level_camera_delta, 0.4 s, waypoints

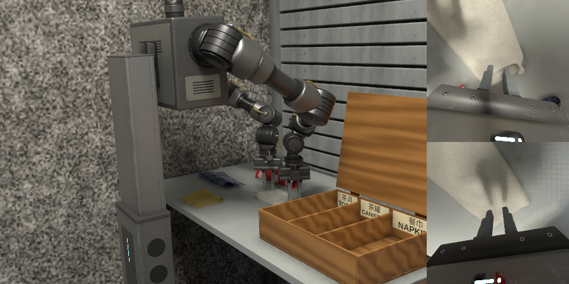R 270 601 1766, 0 100 -1, 100 0 -2, 22. L 191 602 1928, 0 100 0, -97 0 25, 22. Base. Camera 639, -1 21 98, 100 6 0

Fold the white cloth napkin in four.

R501516499501499499500 L511515484501499499500 B500500500
